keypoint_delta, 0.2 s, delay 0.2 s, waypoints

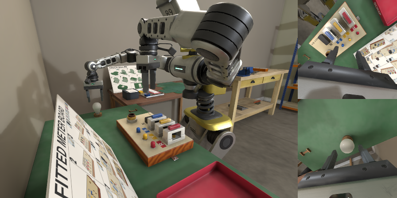R -344 270 882, 1 100 0, -97 1 -25, 66. L 0 122 549, 1 100 0, -41 0 -91, 55. Base. Camera 1183, 0 29 96, 100 2 0

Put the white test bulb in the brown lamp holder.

R501537501501501498501501499 L500500500499501500500501500 B500500499
